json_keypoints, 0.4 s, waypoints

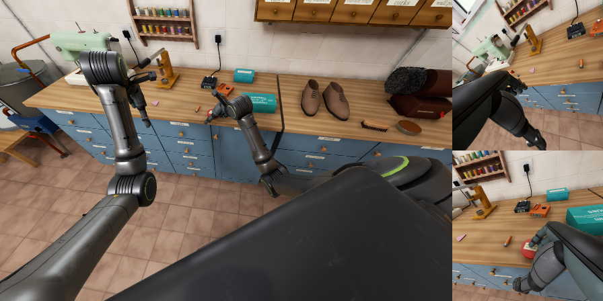R 712 -231 42, 42 54 -73, 75 -66 -7, 56, tips 18 4 148, 14 105 149, 7 51 88, -12 48 78, -25 47 71. L 704 43 154, 0 0 -100, -100 0 0, 114, tips 18 13 147, 25 -124 148, 5 -124 149, -15 -125 145, -33 -123 122. Camera 124 -34 544, 55 -27 -79, -43 -90 0
{"right": {"points": [661.5, -296.3, 129.2, 683.2, -206.1, 44.0, 739.9, -256.6, 39.0], "thumb": [18.3, 4.1, 148.1], "index": [14.3, 104.6, 149.1], "middle": [7.3, 51.4, 87.8], "ring": [-11.9, 48.1, 78.3], "little": [-25.4, 46.8, 70.6]}, "left": {"points": [704.8, 42.5, 274.0, 637.3, 42.5, 154.3, 771.5, 42.6, 153.8], "thumb": [17.9, 12.6, 147.0], "index": [25.1, -124.1, 148.4], "middle": [4.8, -124.5, 149.1], "ring": [-14.9, -125.3, 144.6], "little": [-33.4, -122.9, 122.4]}}

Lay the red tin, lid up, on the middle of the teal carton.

{"right": {"points": [686.3, -317.7, 137.8, 712.0, -229.0, 52.1, 769.0, -280.4, 50.4], "thumb": [18.4, 4.2, 148.1], "index": [17.0, 107.0, 149.3], "middle": [7.3, 51.4, 87.9], "ring": [-12.0, 49.1, 77.0], "little": [-25.4, 46.9, 70.3]}, "left": {"points": [703.3, 42.3, 274.8, 636.0, 42.3, 154.9, 770.2, 42.4, 154.7]}}
